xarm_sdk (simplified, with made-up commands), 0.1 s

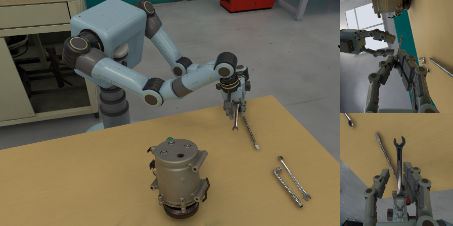R 704 -107 129, 27 18 -95, -92 -24 -31, 28. L 679 -17 111, 23 -97 2, 29 5 -96, 5. Camera 851 -938 824, -35 67 -65, 88 47 1
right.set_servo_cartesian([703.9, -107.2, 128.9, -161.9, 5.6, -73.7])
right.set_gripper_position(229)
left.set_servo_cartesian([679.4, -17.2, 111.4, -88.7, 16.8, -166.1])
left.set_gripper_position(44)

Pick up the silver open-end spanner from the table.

right.set_servo_cartesian([704.4, -104.9, 135.2, -163.0, 12.1, -85.4])
left.set_servo_cartesian([679.4, -17.3, 111.6, -88.6, 16.8, -166.1])
left.set_gripper_position(0)
